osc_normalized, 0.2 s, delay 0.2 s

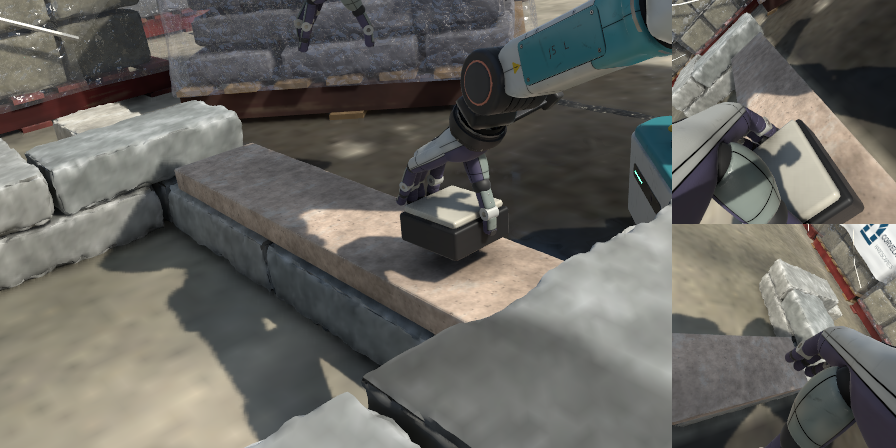R 589 -207 373, 0 0 -100, 100 0 0, 93, tips 15 -10 122, 21 103 119, 4 105 123, -13 105 119, -28 101 98. L 397 140 209, -1 0 -100, -72 70 0, 93, tips 15 10 122, 21 -102 120, 4 -99 123, -12 -101 120, -28 -101 99. Camera 370 986 607, 19 -88 -42, -98 -15 -13

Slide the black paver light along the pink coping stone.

[0.000, 0.000, 0.000, 0.000, 0.000, 0.000, -1.00, 0.000, 0.000, 0.000, 0.000, 0.000, 0.000, 0.000, 0.000, 0.000, 0.000, 0.000, 0.000, 0.000, 0.000, 0.000, 0.000, 0.000, 0.000, 0.000, 0.000, 0.000, -0.74, 0.000, 0.000, 0.000, 0.005, -0.006, 0.000, 0.000, 0.000, 0.000, 0.000, 0.000, 0.000, 0.000, 0.011, 0.003]
